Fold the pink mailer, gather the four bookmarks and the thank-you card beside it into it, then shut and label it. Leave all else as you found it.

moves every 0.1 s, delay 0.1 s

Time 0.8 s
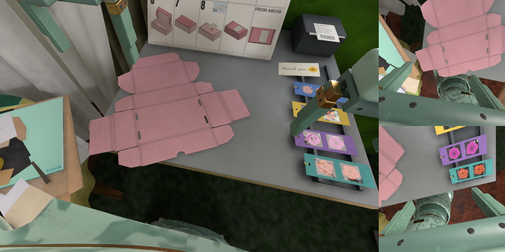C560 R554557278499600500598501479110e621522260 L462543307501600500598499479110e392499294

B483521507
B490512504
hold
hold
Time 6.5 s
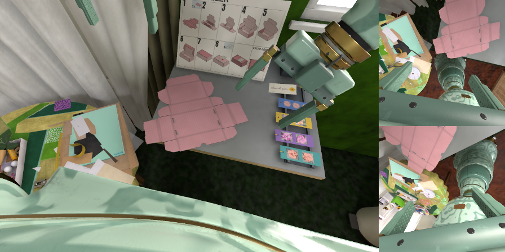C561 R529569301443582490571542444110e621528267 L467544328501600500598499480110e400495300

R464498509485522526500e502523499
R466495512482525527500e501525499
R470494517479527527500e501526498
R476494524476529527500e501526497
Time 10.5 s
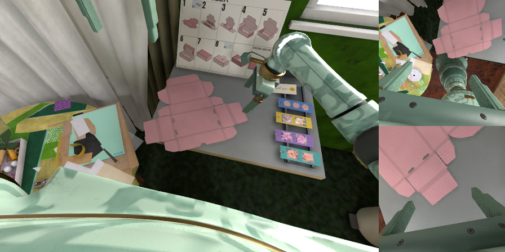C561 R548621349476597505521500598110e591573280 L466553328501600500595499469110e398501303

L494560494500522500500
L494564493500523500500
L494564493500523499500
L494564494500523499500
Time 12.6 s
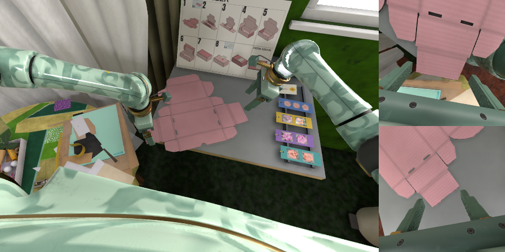C561 R552625348459591508520501598055e595577274 L463638323500600499526499404110e399552310

R515514496505500521460 L506512503
R516515496505500521470 L502510500
R516514496505501521500 L500507500
R515512496505501520500 L500505500
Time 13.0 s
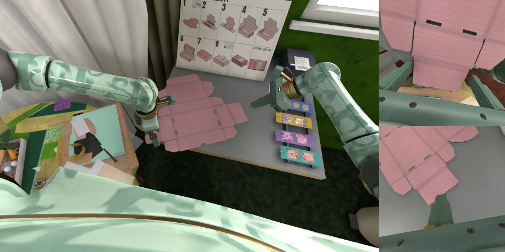C561 R559631347433572514521500598000e597583267 L465642324500600500527499404109e401555310

R512510497504500516500 L500503499
R509508498503500512500 L500503500500500500478
R505504500501500507500
hold
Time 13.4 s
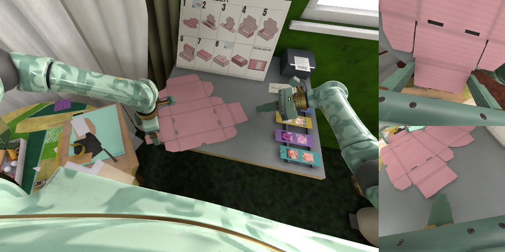C561 R563634346420557517521500598000e595584268 L465642324500600501528501404100e401555310

hold
hold
hold
L500499498
L501497498499502500500
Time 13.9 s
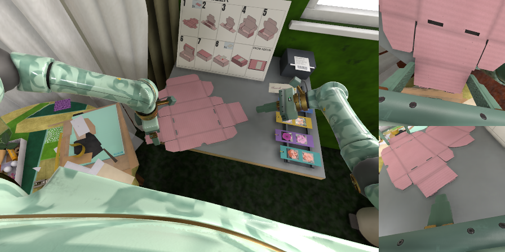C560 R563634346420558517521500598000e595584268 L465642324500600501528501404100e401555311

L504496501499506500500
L508497503500510500500e509496506
L511499505501513500500
L513499506501515499500
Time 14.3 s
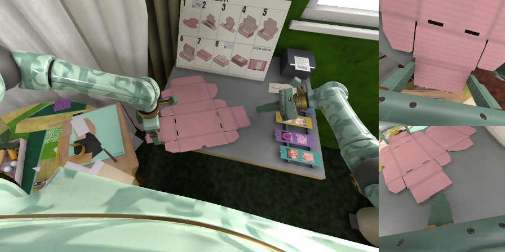C561 R563634346420558517521501598000e595584268 L467641325500600501517501401100e404554312

L513499507501516499500
L513499506501516500500
L513499506502516500500
L512499505502516500500
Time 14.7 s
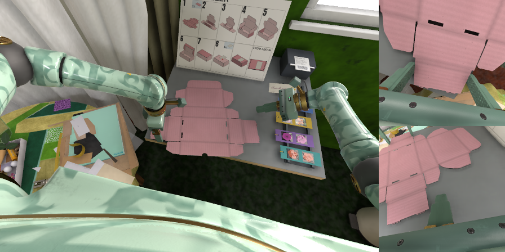C561 R563634346420558517521501598000e595584268 L473641328501600502493502400100e409555315

L509497504505512499500
L507495503509508498500
L503493501512504498500
R498500500 L501492499513501497500
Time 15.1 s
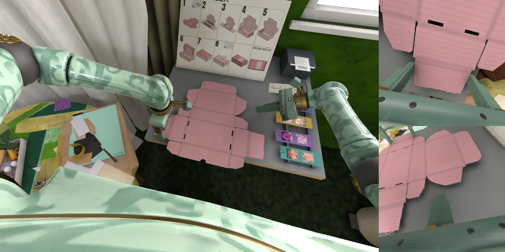C561 R563634346420558517521501598000e595584268 L477640330503599511476512404100e410555315

R488502504 L500493499512500497500
R477505508 L499495499509500498500
R471507511 L499497499505500499500
R471507512501500500500
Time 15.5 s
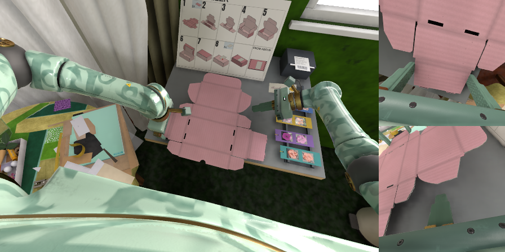C561 R557636348420558517521501598000e590585271 L477637329506596527477527407100e407556313

R474505510
R479504508 L500500500499500500500
R488503504 L501502500495500501500
R496501501 L501505501491500502500
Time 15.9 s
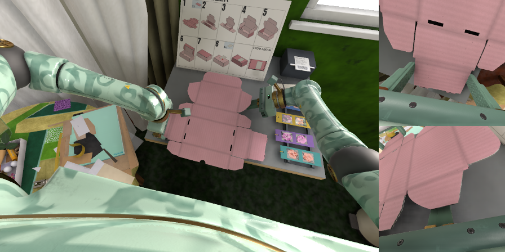C561 R546638352420557517521500598000e583584275 L477637329506597526477526406100e407555314

L501507500488500503500
L500507500488500503500
L499506501489500502500
L500505500491500502500
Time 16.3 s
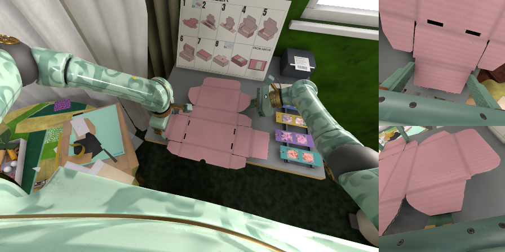C561 R546639353420557517521500598000e583584275 L477640330502600509476509403100e411555315

L501502500495500501500
L500500500498500500514
hold
L500500499
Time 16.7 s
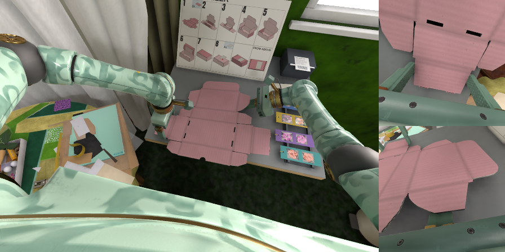C561 R546639353420557517521500598000e583584275 L477641330501600502476502403110e412555316

hold
L501498499501498499500
L505488497501489495500
L511479495503478491490
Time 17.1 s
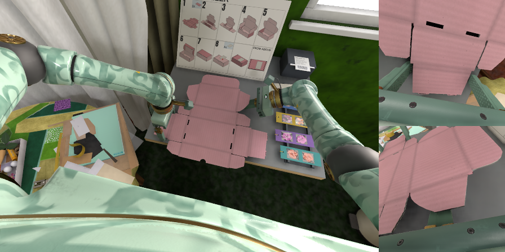C561 R546639353420557517521500598000e583584274 L477641330503600503479503402110e411555315

L520482494506471488500
L528489494509467486500
L531493494511465485500
L531493494511465485500
